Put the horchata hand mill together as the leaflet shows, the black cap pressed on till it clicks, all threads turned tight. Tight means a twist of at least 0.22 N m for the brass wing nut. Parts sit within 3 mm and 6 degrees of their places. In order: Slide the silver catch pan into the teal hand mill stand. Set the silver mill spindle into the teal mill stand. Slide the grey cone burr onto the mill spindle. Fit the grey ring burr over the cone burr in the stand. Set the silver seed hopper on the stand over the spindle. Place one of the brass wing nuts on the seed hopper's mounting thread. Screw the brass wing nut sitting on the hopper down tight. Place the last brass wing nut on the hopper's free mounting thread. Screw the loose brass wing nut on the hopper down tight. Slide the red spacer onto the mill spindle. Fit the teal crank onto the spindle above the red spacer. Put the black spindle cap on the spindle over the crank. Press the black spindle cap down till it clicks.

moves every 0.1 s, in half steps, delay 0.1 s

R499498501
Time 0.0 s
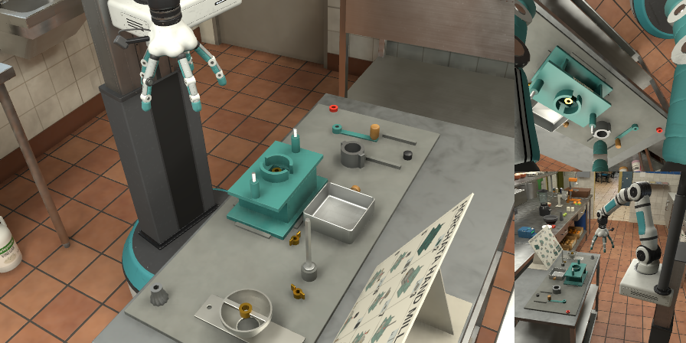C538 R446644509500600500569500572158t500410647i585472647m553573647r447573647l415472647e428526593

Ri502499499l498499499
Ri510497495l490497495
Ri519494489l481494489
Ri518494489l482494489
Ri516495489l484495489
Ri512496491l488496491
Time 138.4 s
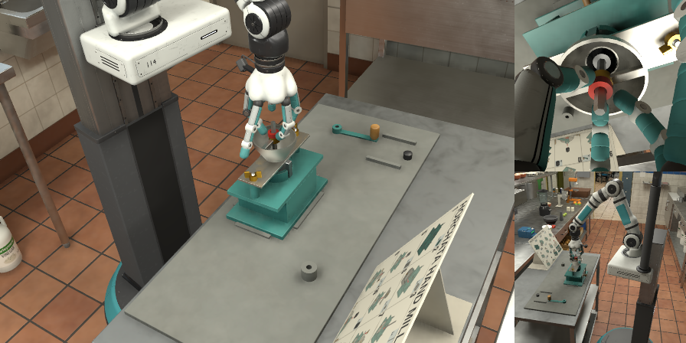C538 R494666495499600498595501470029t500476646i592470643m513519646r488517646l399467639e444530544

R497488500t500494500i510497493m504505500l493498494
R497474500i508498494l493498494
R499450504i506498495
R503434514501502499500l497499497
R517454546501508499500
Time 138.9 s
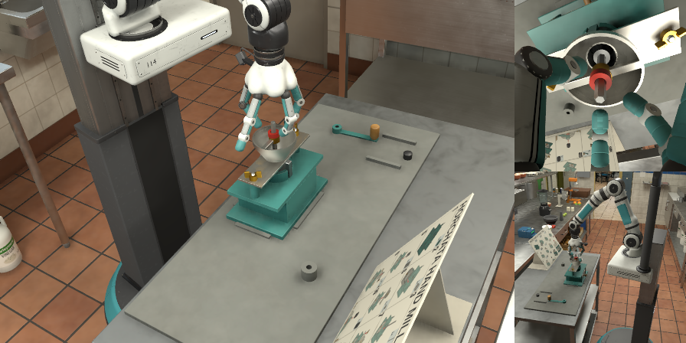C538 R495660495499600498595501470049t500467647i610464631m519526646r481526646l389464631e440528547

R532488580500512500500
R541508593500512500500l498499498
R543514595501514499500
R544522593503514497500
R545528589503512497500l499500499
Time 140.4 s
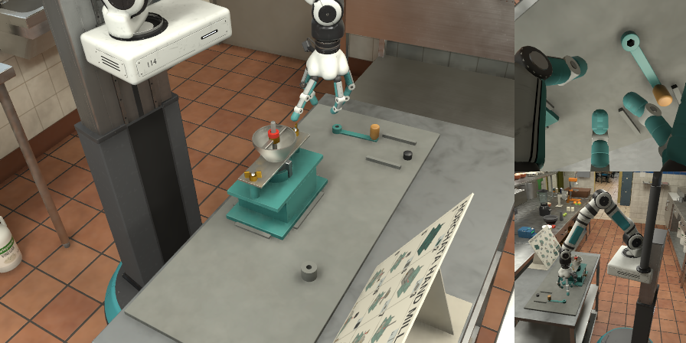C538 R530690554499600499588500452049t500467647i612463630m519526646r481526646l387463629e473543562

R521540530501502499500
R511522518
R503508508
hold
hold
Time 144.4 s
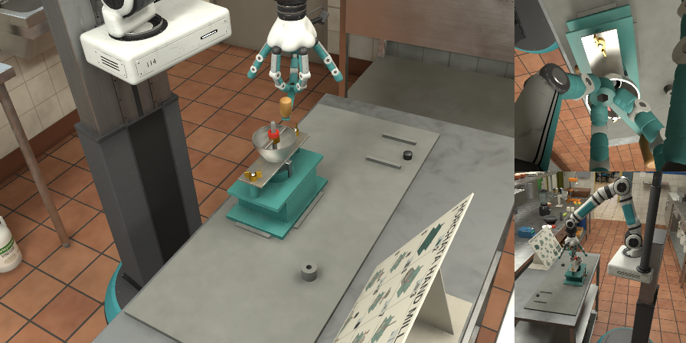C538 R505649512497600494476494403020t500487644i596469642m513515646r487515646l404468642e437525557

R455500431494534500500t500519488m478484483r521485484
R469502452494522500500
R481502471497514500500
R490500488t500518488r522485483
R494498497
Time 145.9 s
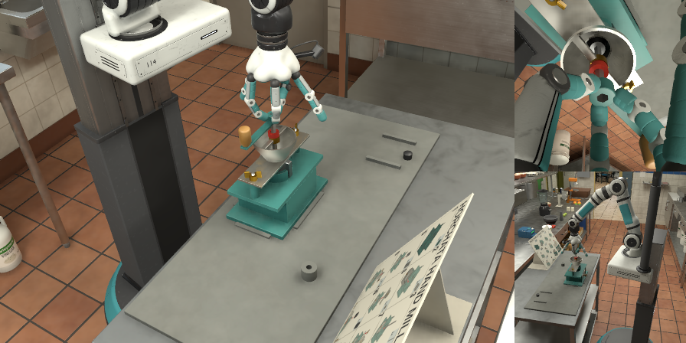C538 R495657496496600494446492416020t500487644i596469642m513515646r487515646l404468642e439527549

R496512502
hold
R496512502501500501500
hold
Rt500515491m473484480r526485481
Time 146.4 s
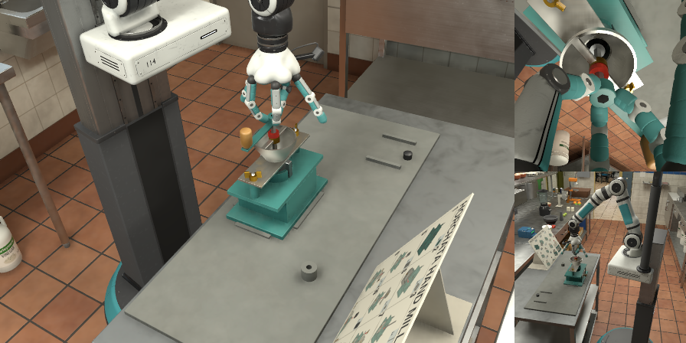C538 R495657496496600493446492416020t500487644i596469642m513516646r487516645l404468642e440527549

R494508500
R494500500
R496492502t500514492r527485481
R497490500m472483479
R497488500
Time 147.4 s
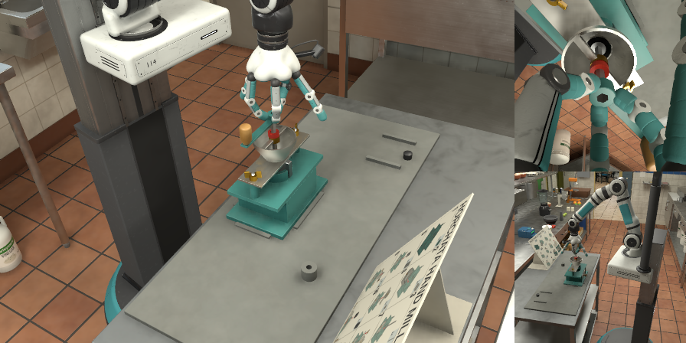C538 R495656496496600494446492416020t500486645i596469642m513516646r487515645l404468642e439526550

R493508499
R494508500m471484478r529485479
R497508500
R497508500t500513492m471485479r530485479
R497504500
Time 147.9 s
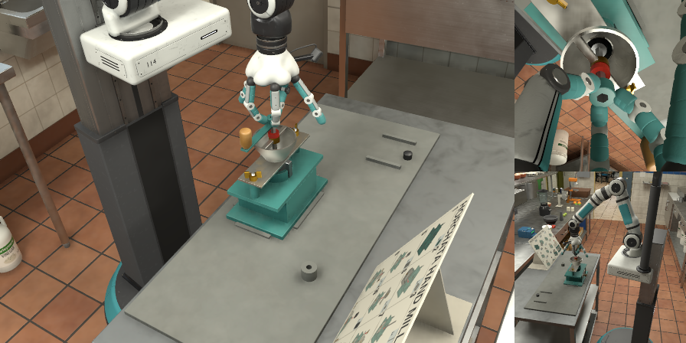C538 R495658496496600494448493415020t500486645i596469642m513516646r487515645l404468642e440527549

R496500502
hold
Rt500513493m470486479r530486479
hold
R497500500t500510495m477486484r523486484
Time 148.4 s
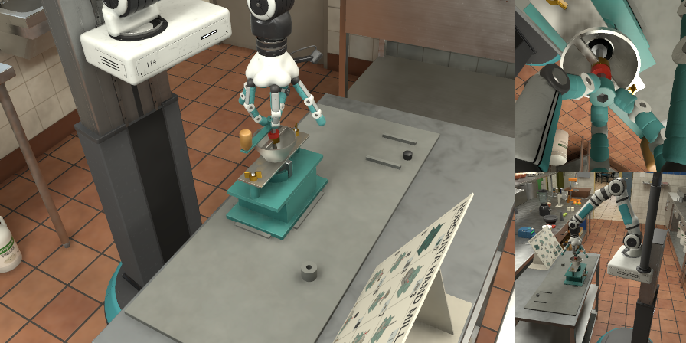C538 R495659496496600494448493415020t500486645i596469642m513516646r487515646l404468642e440527548

R497508500t500503498m493495496r507495496
R496516499500502500500t500500499m500501500r500501500
R496518499t500500499
R497512500t500499500m500501500r500501500
R496508502m500501500r500501500
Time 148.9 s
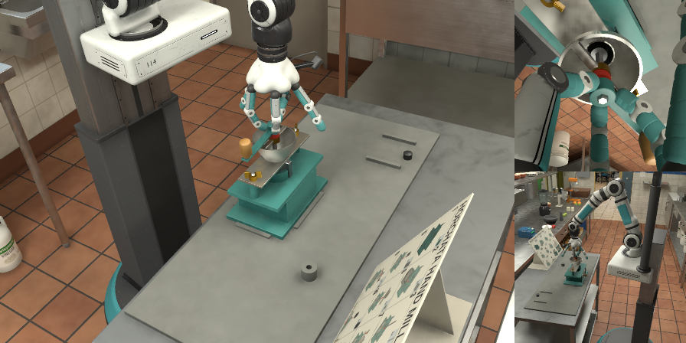C538 R495662496495600494447493416024t500484645i596469642m514517646r486517646l404468642e442528547

R496504502499502499500t500497500m501502500r499502500
Rt500490500i505498496m504506499r496506499l495498496
R497498500500500500500t500485501i509497493m506510500r494509500l491497493
Rt500488501i510497493m506510500r495507501l490497493
R499496499i511497491m502505501r498504501l489497491
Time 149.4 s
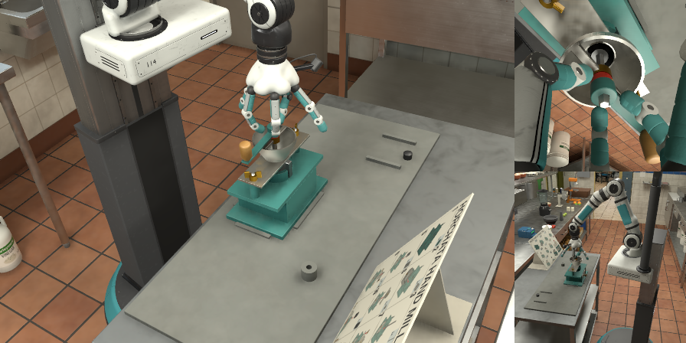C538 R495663496496600494446492416042t500472646i602467638m518524646r482523646l398467638e443528547

R497486500i508497493m499500501l492498493
R497472500m498498500
R500448503i502499498
R511434505
R544462517501500499500l496499497
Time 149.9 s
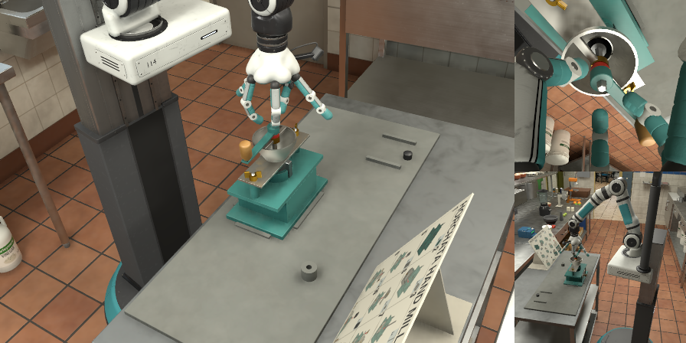C538 R496655496496600494446492416047t500469646i608465634m519526646r481526646l392465634e439527549

R579502530i504499496
R597524536503500500500
R599526538504500498500i503499498l497499497
R595526536
R593526538501498496500i504499496
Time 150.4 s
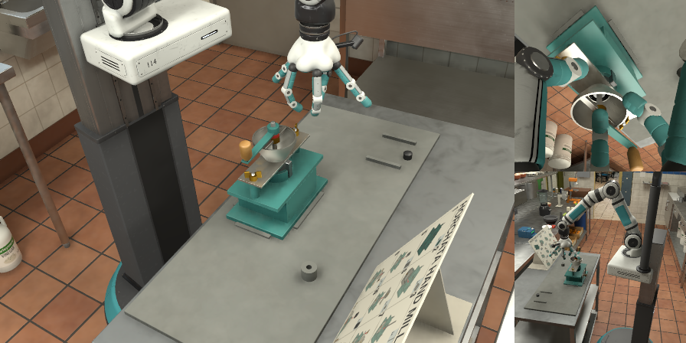C538 R519657505496600496446494416047t500469646i609464633m519526646r481526646l388464630e450531549

R593526538501498496500
R595524536503500497500i503499497
R595526536504500496500
R593528535
R590536535503500497500
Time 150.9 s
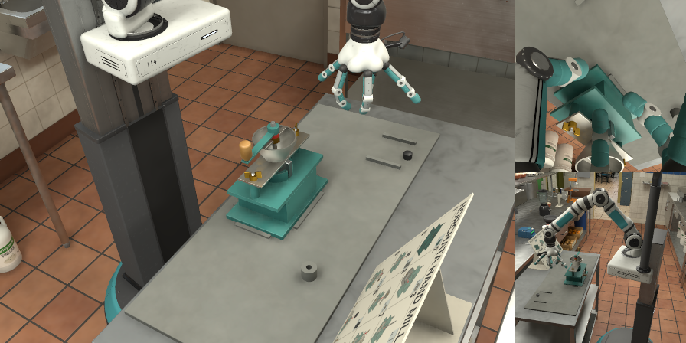C538 R546665516498600498447497416047t500469646i613463629m519526646r481526646l387464629e468542548

R586544534503500497500
R579558530
R570568527501500496500
R560580523
R547586520
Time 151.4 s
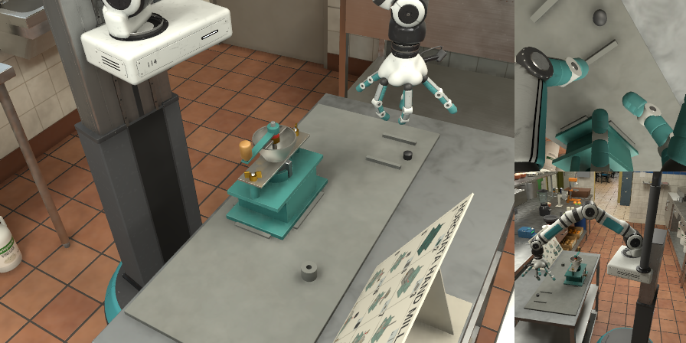C538 R569681524499600499446499416047t500469646i613463629m519526646r481526646l387464629e486560549

R534586513
R523578508
R511556505
R504532504
R500512500
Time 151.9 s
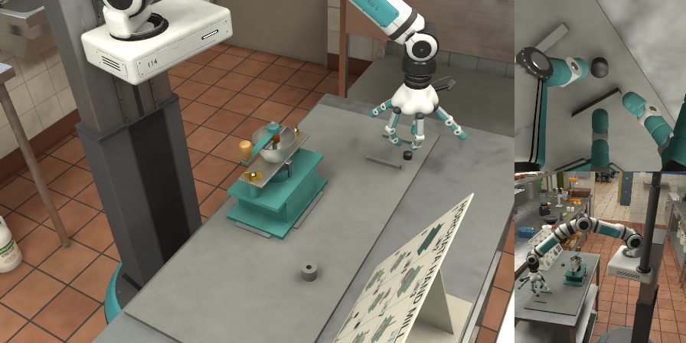C538 R577701527499600499446499416047t500469646i613463629m519526646r481526646l387464629e496579549

hold
hold
hold
R497498500
R497500500t500501500m499499500r501499500
R497508500t500504500m497496500r503496500
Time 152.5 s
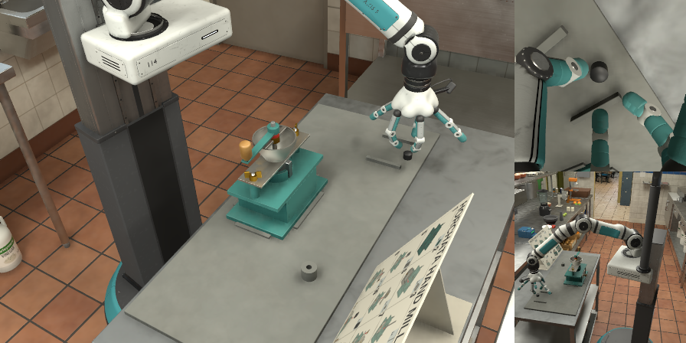C538 R577702527500600499447499416047t500469646i613463629m519526646r481526646l387464629e496580549

R497516500
R494530500t500504500m497496500r503496500
R494542500501498499500t500504500m497496500r503496500
R494538500t500504500m497496500r503496500
R496524502t500504500m497496500r503496500
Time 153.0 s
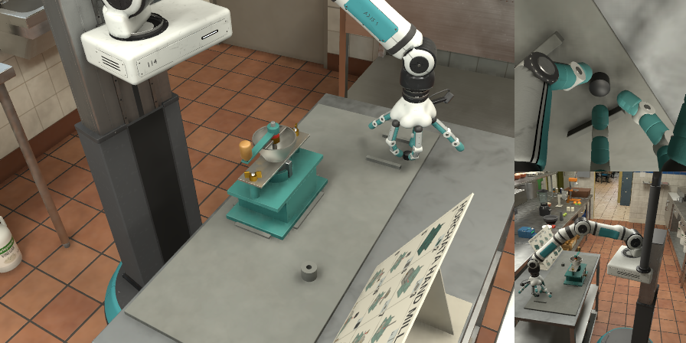C538 R577711527500600500447500415034t500475646i613463629m515520647r485520647l387464629e498585548

R496508502t500504500m497496500r503496500
Rt500504500m497496500r503496500
R497498500t500504500m497496500r503496500
Rt500504501m497496500r503496500
Rt500504501m497496500r503496500
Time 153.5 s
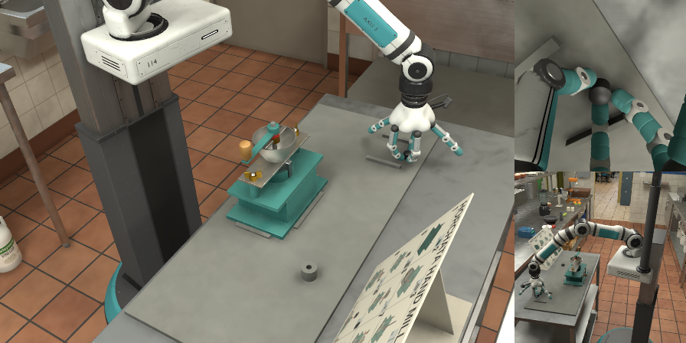C538 R577713528500600500447500415021t500481646i613463629m511515647r489515647l387464629e498587548

Rm497495500r504495500
Rt500506497i499500501m496495497r504495497
Rt500519488i496501504m490486489r511486489l504501504
Rt500529479i494502505m484478481r516478481l506502505
R497496500t500531476i494502505m483476479r518476479
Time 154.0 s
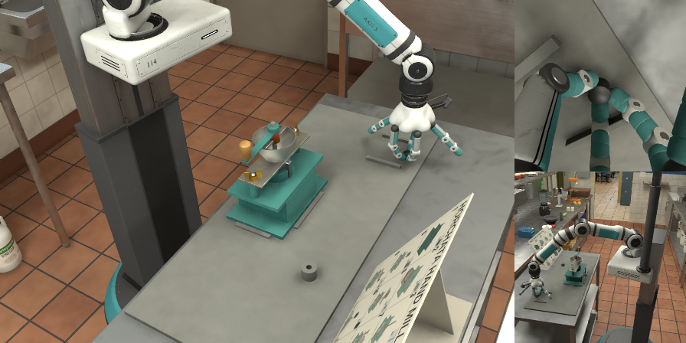C538 R577713528500600500447500415016t500483647i611464631m509512647r491513647l389464631e498587548

R497486500i494502505l506502505
R494474497i494502505l506502505
R481454494i494502505l506502505
R467438488t500529478i494502504l506502504
R450428480i494502504m483476479r517476479l505501503
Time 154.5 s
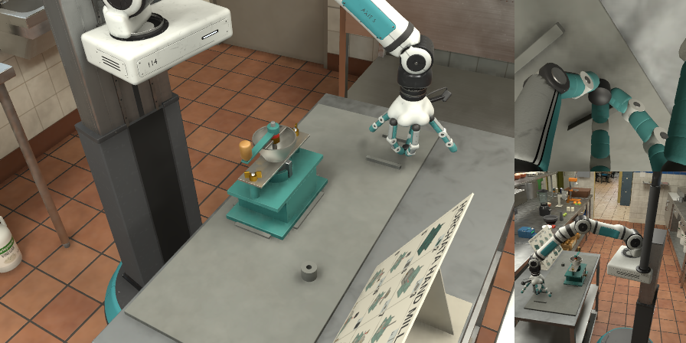C538 R575706527501600500447500415015t500485646i602467638m509512646r491513647l398467638e497582548

R435426475l504501503
R428426471i495502503l505501503
R428426471
R430426473l501500500
R430426473i497501501l501500500
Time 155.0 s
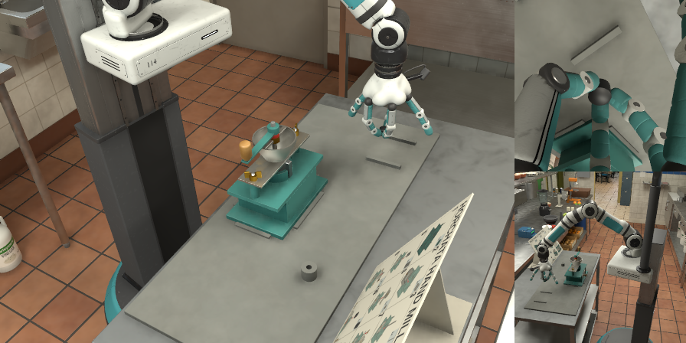C538 R557686519501600500447501415015t500484646i595469643m509513646r491513647l406469643e484559546

R428426474i497501501l501501501
R428424474500502503500i497501501l503501502
R427424476i497501501
R427428478l501500500
R423436477
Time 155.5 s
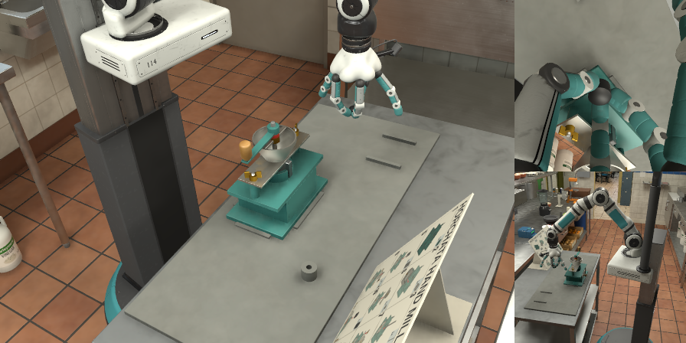C538 R538666513501600500447500415015t500484646i590471645m509513646r491513647l407470644e467541546

R414446472
R408460466l501501500
R405470464l502501501
R405476461
R407480459l503501501
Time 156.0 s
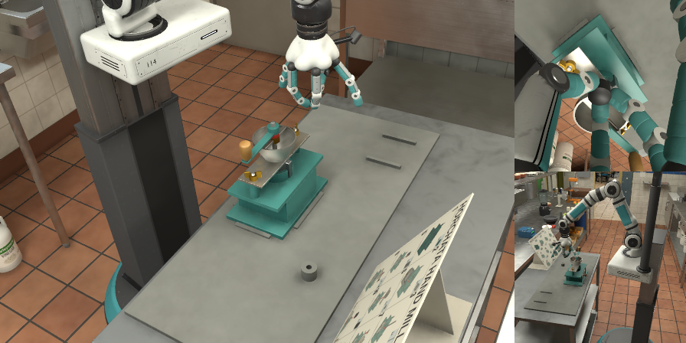C538 R514654504501600500447500415015t500484646i589471645m509513646r491513647l409470644e448530549

R415484462
R428488468
R448492479
R467494488
R484496493
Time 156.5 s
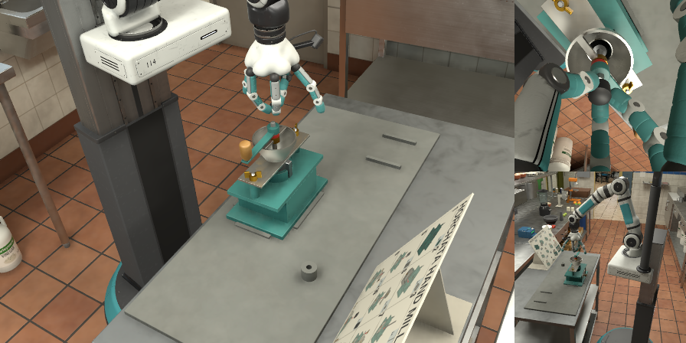C538 R496651496500600500447500415015t500484646i589471645m509513646r491513647l412471645e437526550

hold
hold
hold
R497510503
R497522503499500499500
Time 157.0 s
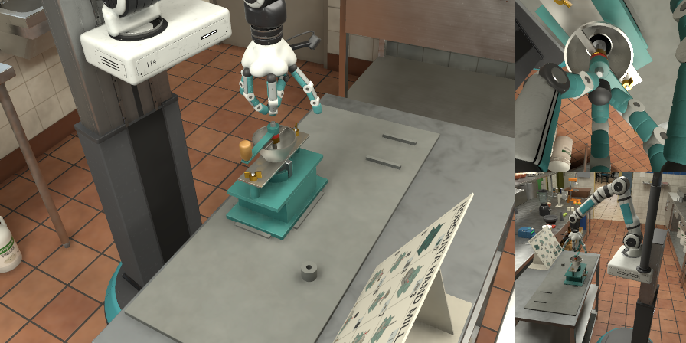C538 R495651495500600500447500415015t500484646i589471645m509513646r491513647l412471645e436526550

R499526501
R499526501
R497522500499500499500
R497516500
hold
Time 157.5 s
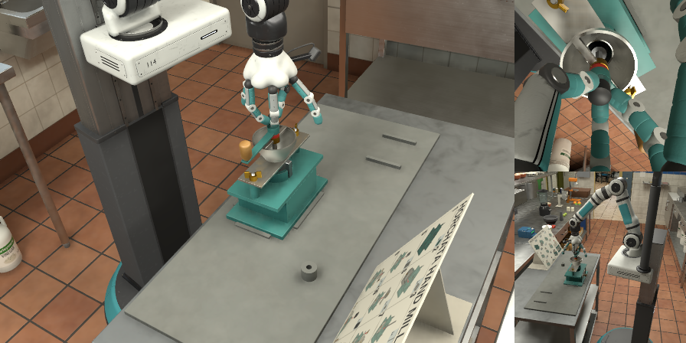C538 R495658495501600499447499416015t500484646i589471645m508512646r491512646l412471645e439527548

R496506502
hold
hold
R496498502
R496492502
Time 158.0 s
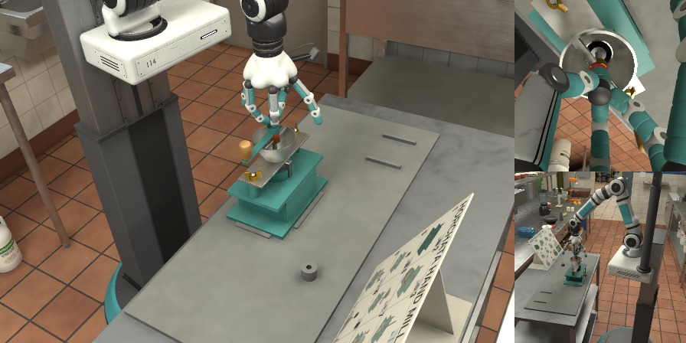C538 R495658495501600499447499416015t500484646i589471645m509512646r491512646l412471645e439527548

R497490500
R497492500500500500500
hold
R497496500
hold
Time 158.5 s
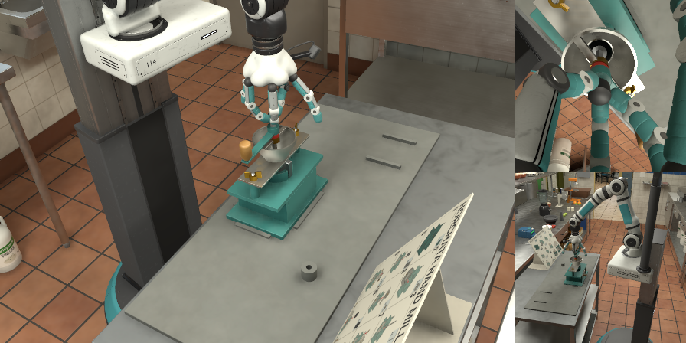C538 R495657495500600499447499415015t500484646i589471645m509512646r491512646l412471645e438527548

hold
R496500499
R494504497
R494506497
R496508499
R497508500
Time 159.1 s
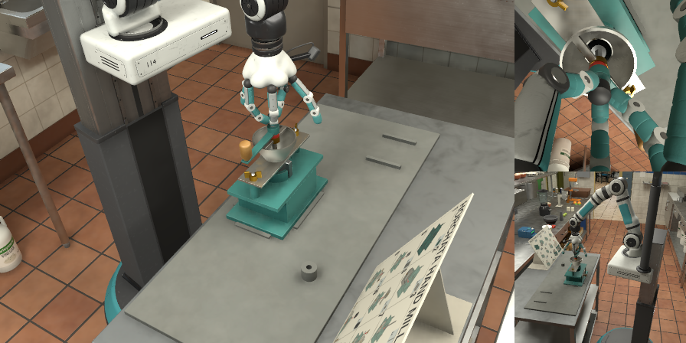C538 R495657495500600499447499415015t500484646i589471645m509512646r491512646l412471645e439527548

R496506502
hold
hold
hold
Rt500529479m484476479r518477480
R497500500t500523485m487481485r514482486
